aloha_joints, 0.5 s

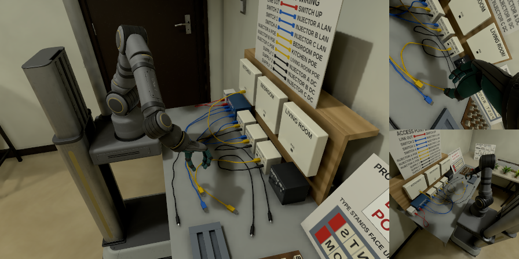R joints 28 21 -46 114 -116 -58 55, 300 -328 904, 3 -14 -99, 98 22 0, 23, tips 12 22 104, 20 57 105, 5 57 105. Torso joints 498. Base. Camera 230 -895 1455, 9 81 -58, 98 -16 -7
[0.481, 0.363, -0.795, 1.989, -2.026, -1.019, 0.963, 0.28, 0.012, 0.022, 0.104, 0.020, 0.057, 0.105, 0.005, 0.057, 0.105, 0.498, 0.000, 0.000, 0.000]

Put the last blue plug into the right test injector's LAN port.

[0.480, 0.362, -0.794, 1.989, -2.026, -1.019, 0.964, 0.28, 0.012, 0.021, 0.104, 0.020, 0.057, 0.105, 0.005, 0.056, 0.105, 0.498, 0.001, -0.031, 0.000]
